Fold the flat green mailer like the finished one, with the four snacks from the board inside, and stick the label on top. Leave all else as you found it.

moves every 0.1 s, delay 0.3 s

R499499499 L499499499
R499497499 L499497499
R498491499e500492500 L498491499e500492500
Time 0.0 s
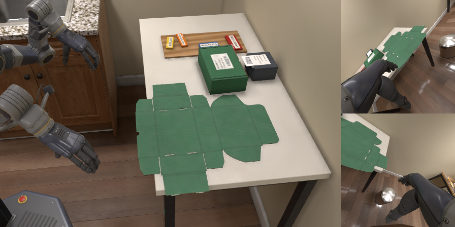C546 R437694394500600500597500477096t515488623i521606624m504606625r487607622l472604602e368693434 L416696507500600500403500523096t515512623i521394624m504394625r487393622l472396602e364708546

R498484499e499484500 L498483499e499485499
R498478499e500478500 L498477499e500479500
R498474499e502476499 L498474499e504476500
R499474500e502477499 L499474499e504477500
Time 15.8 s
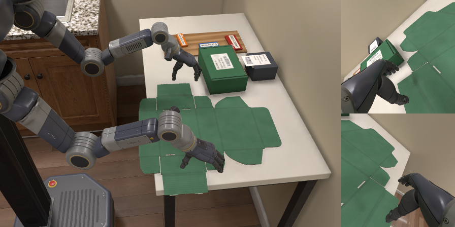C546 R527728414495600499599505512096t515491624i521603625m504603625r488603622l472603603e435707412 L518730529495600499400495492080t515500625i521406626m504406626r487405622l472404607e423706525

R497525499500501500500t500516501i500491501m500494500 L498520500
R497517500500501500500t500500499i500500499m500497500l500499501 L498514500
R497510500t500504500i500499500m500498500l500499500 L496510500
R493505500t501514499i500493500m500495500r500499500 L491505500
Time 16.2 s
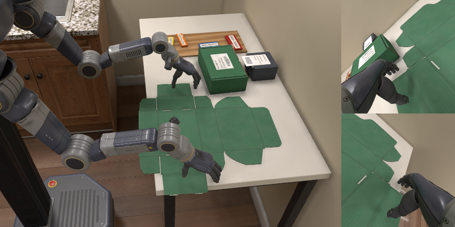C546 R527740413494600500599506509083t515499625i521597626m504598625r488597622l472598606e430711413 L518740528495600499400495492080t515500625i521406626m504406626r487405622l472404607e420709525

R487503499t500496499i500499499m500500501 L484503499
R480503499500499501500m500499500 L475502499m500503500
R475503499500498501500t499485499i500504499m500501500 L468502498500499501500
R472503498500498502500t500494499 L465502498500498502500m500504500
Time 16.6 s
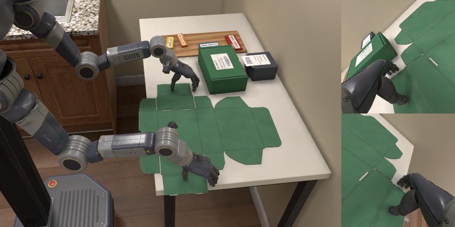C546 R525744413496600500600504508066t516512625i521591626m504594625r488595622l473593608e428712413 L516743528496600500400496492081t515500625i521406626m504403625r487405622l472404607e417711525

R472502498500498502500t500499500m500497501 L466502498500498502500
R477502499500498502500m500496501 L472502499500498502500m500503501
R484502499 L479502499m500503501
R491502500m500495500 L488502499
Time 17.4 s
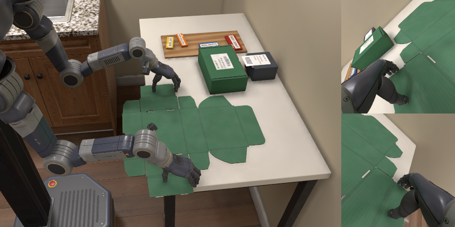C546 R510744412496600499599504512081t515499624i521595625m504596625r488595622l473592608e415719413 L496743527496600500401496489081t515500625i521405625m504405625r487405622l472404607e400719523

R497490500t500512500m500487501r500488500l500494501 L497490500
R500478500501498500500t500512500m500501500r500488500l499495501 L497479497499501501500i501500500m500503500
R508472502505491492500t500507500m500501500r500494500l499501499 L495474481499506499500m500499500
R514474504509483485500t500506500i500493500m500497499r499500500 L490477463500513499500m500498499
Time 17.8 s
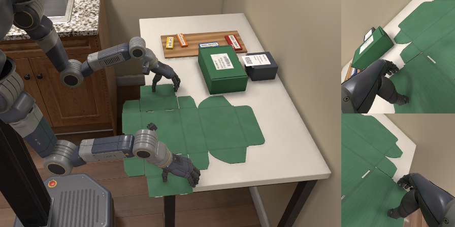C546 R510743412495600499599505512077t515502624i521595626m504592626r488592622l473588609e415719413 L496743527495600500401495489079t515500625i520406625m504407626r487405622l472404607e400719523

R518484504511478482500t500501500i500498500m500496500r500497500l499505498 L485488451500517499500
R520493504512477480500t500503500i500491500m500494500l499503498 L484497446500519498500m500498500
R521497504512477479500i500489500m500495500l499503498 L484501446500519498500m500499500
R522498504512477479500m500495500 L485502447499519499500
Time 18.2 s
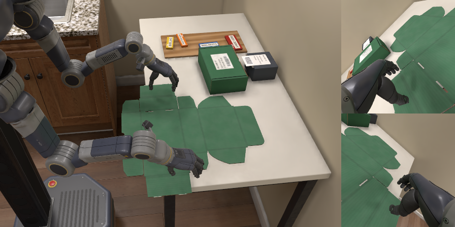C546 R515733413509599509595489529062t515513624i521592626m504587625r487584622l473583611e417718412 L493733516496600500400496502079t515500625i521406625m504407625r487405622l472404607e402719522

R522498503512477480500t500504500i500500499m500498500l499500498 L485503448499519499500
R521499504512478481500t500500499i500498500m500498500l499503499 L486504452499517499500
R516504505510481484500t500507499i500495499m500497499l499499498 L490510466499512499500
R510512507507484488500t501516497i500488499m500494499l500499499 L494517481499507499500
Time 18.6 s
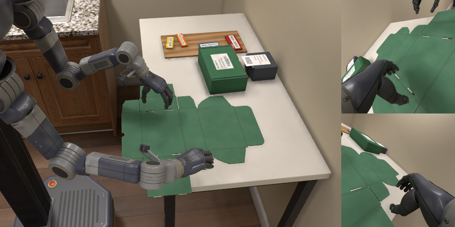C546 R525731416530589534571455554052t515514624i521582626m504581625r488580622l473583611e422715408 L487734492499600500405498531080t515500625i521406625m504406625r487405622l472404607e399720520

R505515508504487492500t500498500i500499500m500499500l500499499 L495519491499504500500
R501515508502491496500t500492501l500499500 L497517496500502500500
R498513506501495499500 L498513500500500499500
Ri500501500 L498507501500500497500
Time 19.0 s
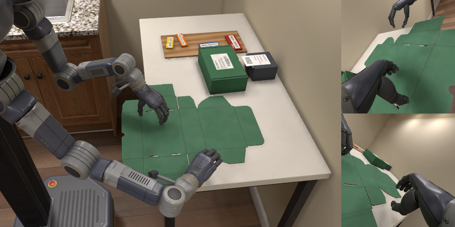C546 R533734419536575555543434562036t515525623i521575625m504577625r488580622l472582609e435705402 L483740478500600500411500546080t515500625i521406625m504406625r487405622l472404607e397721519

R498501501t500499500 L497504501501500495500
L496504501501500492500
L496504502501500490500
L496504502501500489500m500498501
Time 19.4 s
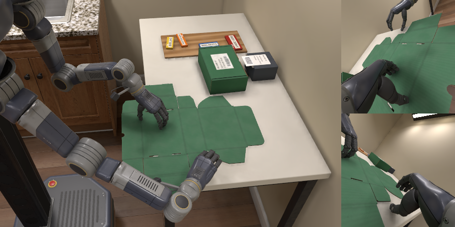C546 R533738421534574559537432564050t515514624i521579625m504579625r488580622l472581609e441699399 L483743477503600500412503547080t515501625i521406625m504406625r487405622l472404607e394721519

R499499502 L496504502501500489500
R498499506 L497504502501500491500
R497500511 L498504502501499494500m500498500
R497499517
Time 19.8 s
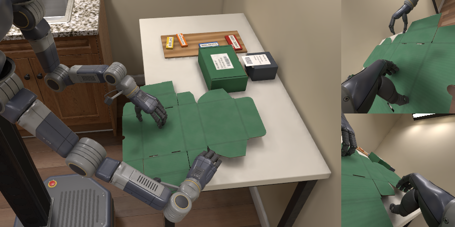C546 R533739421533574558537433564049t515514624i521579625m504579625r488580622l472581609e441699399 L483743477518598502413515548080t515501625i521406625m504407625r487405622l472404607e386723520

R496499519 L499504502500500499500
R497499516 Lm500498500
R498499512 L500505502500500501500
R498499507 L501505502499500506500t501500499
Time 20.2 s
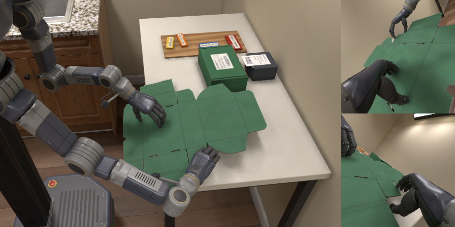C546 R532738426533574558537433564049t515514624i521579625m504579625r488580622l472581609e439702402 L482743477526597503414521547080t515501625i521406625m504406625r487405622l472404607e381724521

R499498503 L503506502499500512500
R500498502 L504507502500499517500
R501497503 L504507502502499520500
R501496503 L503507501502500518500t501499501m500498501
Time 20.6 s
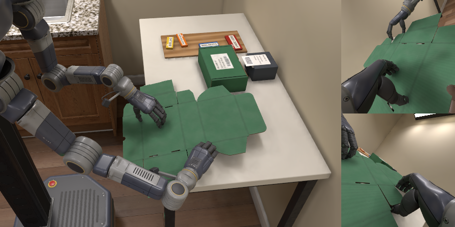C546 R531738430533574558537433564050t515514624i521579625m504579625r488580622l472581609e436705405 L482743477520598502413516547080t515501624i521406625m504406625r487405622l472404607e383723521

R500493505 L501506502501500513500
R498485512 Lt500500501i500499500m500496501
R497478519 L497510502502499505500i500498500
R497478524 L497510502
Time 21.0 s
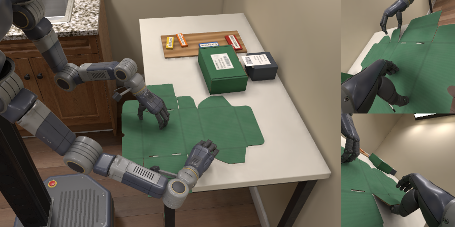C546 R531737431533574558537433564050t515514624i521579625m504579625r488580622l472581609e437705406 L484743477496600503412495547079t516501624i521407625m504407625r487405622l472404607e398720518

R497483527 Lm500495501
R497489530t501502500 Li499498500
R496496531 Lm500495502
R496504531t501503500
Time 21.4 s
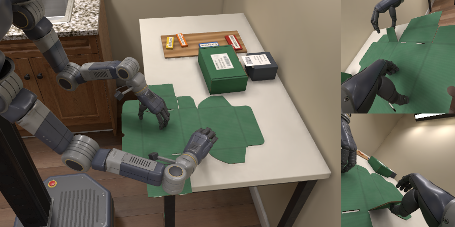C546 R530729440533574558537433564051t514513624i521579625m504579625r488580622l472581609e434708410 L484743477494600503412493547079t515501625i521407625m504407625r487405622l472404607e400719518

R496512529 Li499497500
R497519525t502503501 L497510502502500504500
R498522520 Lm500494502
R498520513
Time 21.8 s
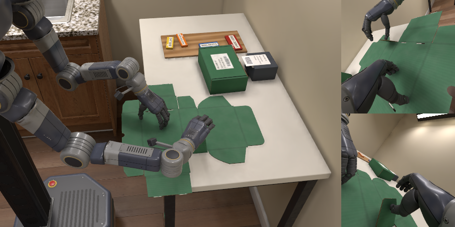C546 R528728453533574558537433564050t514514624i521579625m504579625r488580622l472581609e430711415 L484743477494600503412493547080t515501625i521406626m504407625r487405622l472404607e400720518

R499512506 Li501500500
R500497496500500500500t500499500 L497510502i501501500m500493502
R501485487t500497500 Li501502500
R504473475t500497499
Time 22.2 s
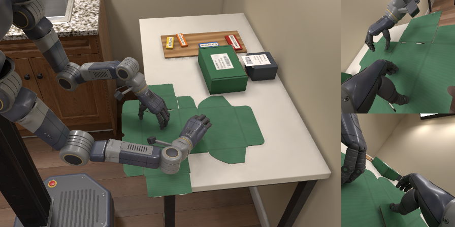C546 R527736460533574558537433564046t516518625i521579625m504579625r488580622l472581609e428712418 L484743477495600504412494547081t515501625i520404626m504407625r487405622l472404607e400720518

R505471466t500497499
R505479458 Lm499492502
R505489457t499499500 L497508502501500503500
R504495465 L496501503498500498500
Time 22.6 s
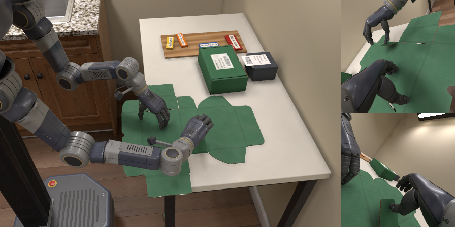C546 R528728453533574558537433564048t516515625i521579625m504579625r488580622l472581609e429712416 L484742477495600504412494547080t515501625i521406626m504407625r487405622l472404607e400720518

R503497476 L496496503496500495500m500492501
R501498489 L498495502
Lm500504499
R497499501 Lm500506499
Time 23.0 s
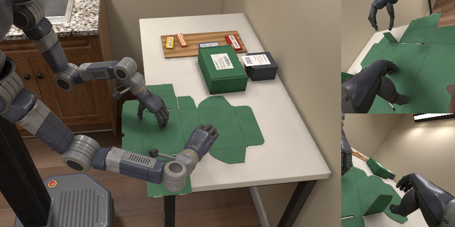C546 R531724436533574558537433564050t515514624i521579625m504579625r488580622l472581609e434708410 L483742477498600501412498547083t515501625i521406626m504401627r487405622l472404607e397720518

L498499501500500500500m500506499
hold
hold
hold
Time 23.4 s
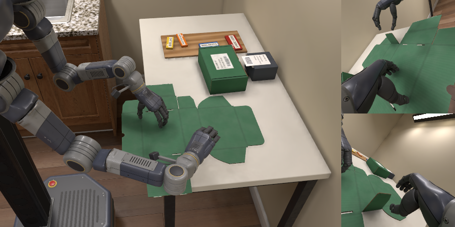C546 R531724434533574558537433564050t515514624i521579625m504579625r488580622l472581609e435707408 L483741477500600500412500547081t515501625i521406626m504404626r487405622l472404607e396721519

R499500502 L500500501
hold
hold
L499499501
hold
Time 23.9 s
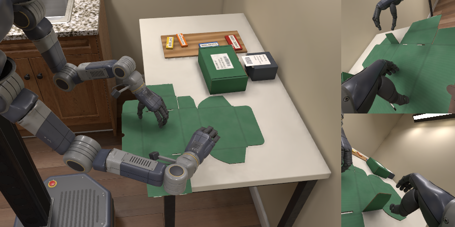C546 R531724435533574558537433564050t515514624i521579625m504579625r488580622l472581609e435707408 L483741478500600500412500547080t515501625i521406626m504406626r487405622l472404607e396721519

Rt500499500i500502500m500502500r500501500l500502500 Li500501500m500501500r500501500l500499499
R490496499t500490500i500510500m500511500r500510500l501508500 L501493504499500499500t500491500i500509500m500510500r500509500l500506502
R478493497500501500500t500485500i500515500m500515500r500514500l500512498 L504484509498501497500t500489500i500511500m500512500r500511500l500512503
R464489496499503500500r500512500 L513483522494503492500t500490500i500511500m500512500r500511500l500512502
R451486496498504501500l500506498 L524487538491505487500t500492500i500504500m500505500r500505500
R448495508492506507500t500498500 L530491547489507484500t499498500i500504500m500503500r500504500l500503500
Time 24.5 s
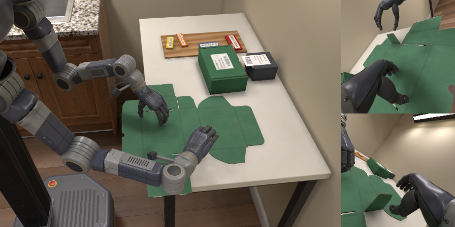C546 R528723434533574558537433564061t515509624i521585625m504585625r488586622l473588609e433708409 L484739479501600499412501547070t515496625i521411626m504411626r487410622l472407608e396721519

R453508524485508514500 L532494549488507483500t499498500
R459516536480509518500 L533495549487507483500t500500499i500501500
R463520540478510519500 L533495549488507484500t501492499i500504499m500503499
R465523540478510519500 L532494548488507483500t500500499i500501500m500501500
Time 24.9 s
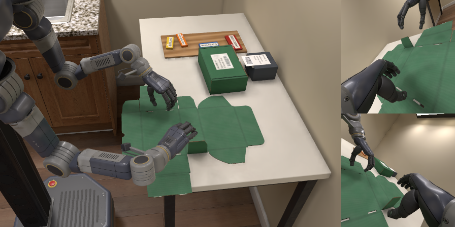C546 R508721435532582548547442566080t515499624i521594625m504594625r488595622l473594607e416718412 L496734494520597484419525553054t515488625i521419626m504419626r487419622l472418609e395721522

R467524537478510519500 L532495546488507483500t500499500
R475526527483508514500 L527503537490508486500m500499500
R485529516490505508500 L520513524493510489500i500499500
R493527506496502504500 L511517509496508493500
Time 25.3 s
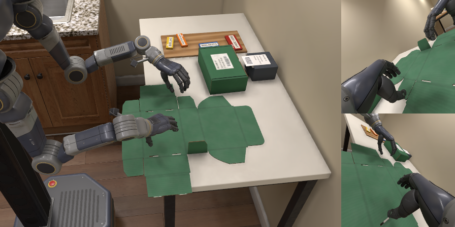C546 R491731451510598514569483571080t515499624i521594625m504594625r488595622l473595607e403722417 L511731516540584464435554553048t515485624i521422625m504421625r487420622l472418609e402718528

R497520501499501501500 L503516498498505497500
R498511499500500498500 L499511495500503500500
R497505498500500496500
R496505498501500494500
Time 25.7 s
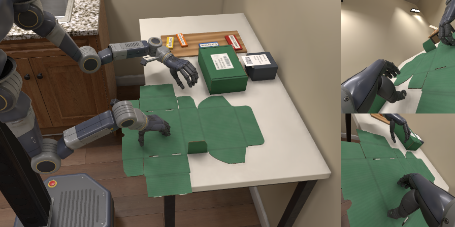C546 R485743457500600500574500567080t515499624i521594625m504594625r488595622l473595607e400723418 L520736524546574450450567554050t515485624i521421626m504421625r487420622l472418609e415710535

R496505499501500491500
R496505498501500490500 L499500499
R496505498501499489500t501500500m500501501
R497505498501499490500 L499499496
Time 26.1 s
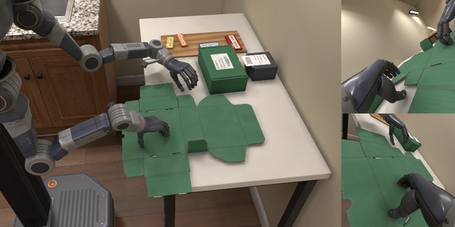C546 R485744457508600501574493566079t514500624i521594625m504594625r488595622l473595607e396723417 L519738523545574450451567555050t515485624i521420626m504421625r487420622l472418609e417709536

R497505498501500493500 L500500491
R498505498501500496500 L501500486
Rt501499500 L501500482
L501499482
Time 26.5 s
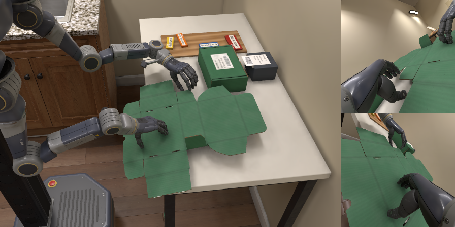C546 R484743457523597502572481567079t515500624i521594625m504594625r488595622l473595607e386724416 L519738522545574450451567555050t515485624i521420626m504421625r487420622l472418609e417709536

R500505499 L500499486
R501506499500500504500 L500499491
R502506499499500509500 L500499496
R503507500497500514500m500502500 L501498498
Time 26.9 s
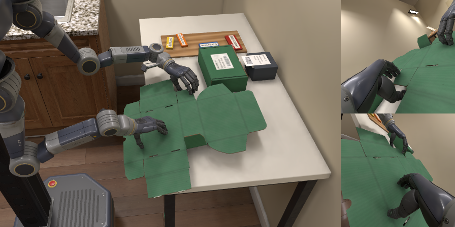C546 R484743457526597503572479566079t515500624i521594625m504594625r488595622l473595607e384724416 L520738515545574450450567555050t515485624i521420626m504421625r487420622l472418609e416711533

R504508501495500519500t501499500 L501497498
R503507500494500519500 L501497497
R501507499495500515500 L501497497
R499508499496500510500m500503501 L501489492
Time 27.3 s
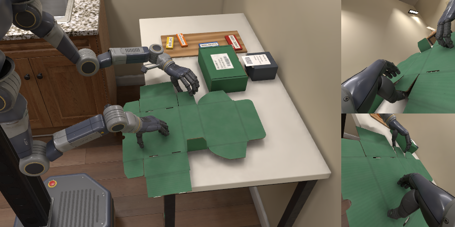C546 R485744457511599499574492567080t515499624i521594625m504594625r488595622l473595607e392724417 L520738513545574450450567555050t515485624i521420626m504421625r487420622l472418609e415711532

Rt500501500 L502480485t500499500
L502478478
Rm500504501 L502479475
Rt499500500m500504502 L503485472
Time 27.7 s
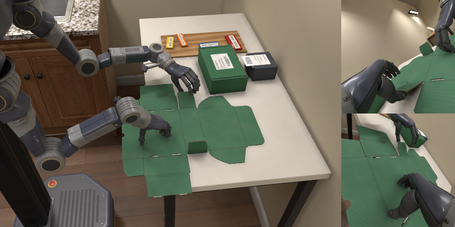C546 R486743457495600494574507567080t516499624i521594625m504593624r488595622l473595607e405722419 L521734511545574450451567555051t515486624i521420626m504421625r487420622l472418609e415711531

Rm500505502 L504493469t501498501
R498510498498500504500i500501501 L504501469
L503508470
Rm500506502 L503516473
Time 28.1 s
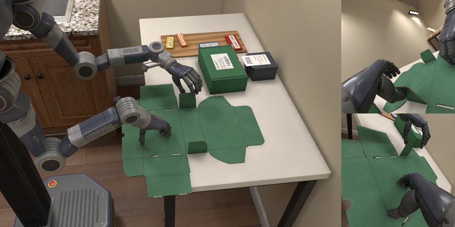C546 R486743457496600495574507567079t515499624i521594625m504593625r488595622l473595607e404722419 L522726500544574450450567555051t514487624i521420626m504421625r487420622l472418609e414712527

L503522477
L502521484t502498499
Ri500501499 L501517490
Rm500506501 L500505499t501500499
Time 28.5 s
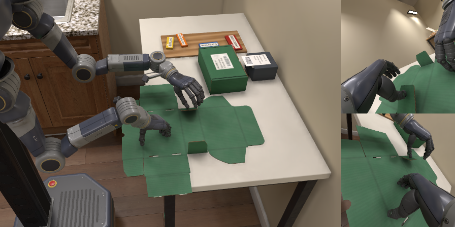C546 R486743457496600495574506567079t515499624i521594626m504593625r488595622l473595607e404722419 L523731487544574450450567555050t514486625i521420626m504421625r487420622l472418609e414713523

Rm500507501 L499490508
L498478520t500502500
L497470530t500502500
Rm499508502 L496475538
